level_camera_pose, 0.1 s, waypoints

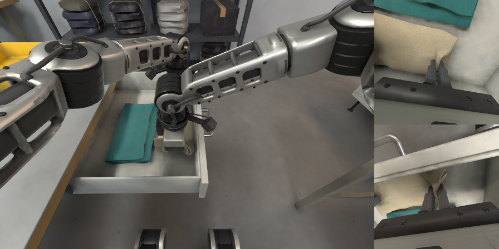R -30 403 272, 0 99 10, 0 10 -99, 9. L -32 402 447, 0 100 -10, 0 10 100, 6. Base. Head 0 49. Camera 1061, 0 75 66, 100 0 0
R493601318500599510500510401009 L492600362500600490500510600006 B500500500 E500500

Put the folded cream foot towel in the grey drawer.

R492605318500600508500508400007 L491604362500600494499506600007 E500499
